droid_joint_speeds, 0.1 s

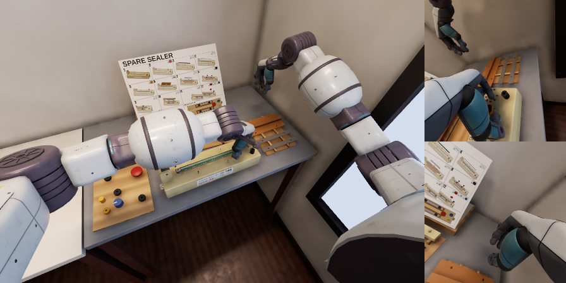R joints 45 48 -7 89 44 -76 10, 762 -553 997, 0 0 -100, 99 -11 0, 21, tips 21 37 154, 33 79 154, 9 79 155. L joints 84 4 -93 94 43 -59 45, 557 -338 894, 0 0 -100, -59 81 0, 22, tips 24 -29 133, 26 -88 136, 8 -54 93. Torso joints 525. Base. Head -24 48. Camera 153 -32 1497, 61 -27 -75, -41 -91 0

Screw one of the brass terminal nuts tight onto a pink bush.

[0.00, 0.00, 0.00, 0.00, 0.00, 0.00, 0.00, 0.82, 0.000, 0.000, 0.000, 0.000, 0.000, 0.000, 0.000, 0.000, 0.000, 0.00, 0.00, 0.00, 0.00, 0.00, 0.00, 0.00, 0.85, 0.000, 0.000, 0.000, -0.002, 0.010, -0.001, 0.000, 0.000, 0.000, 0.000, 0.000, 0.000, 0.00, 0.00, 0.00]
